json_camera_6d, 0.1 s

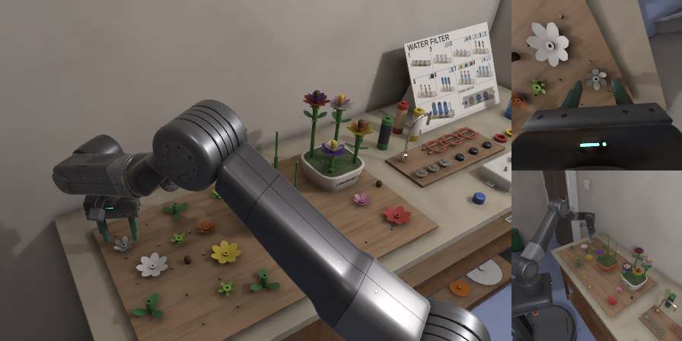R -315 150 1020, 0 80 60, -100 6 -7, 55. Base. Camera 794, 0 -80 -60
{"arm": {"position": [-0.315, 0.150, 1.020], "rotation": [0.089, 0.601, -0.794, -0.996, 0.056, -0.070], "gripper": 0.055}, "base": [0.000, 0.000, 0.000]}

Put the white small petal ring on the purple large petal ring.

{"arm": {"position": [-0.314, 0.154, 1.023], "rotation": [0.089, 0.601, -0.794, -0.996, 0.056, -0.070], "gripper": 0.055}, "base": [0.000, 0.000, 0.000]}
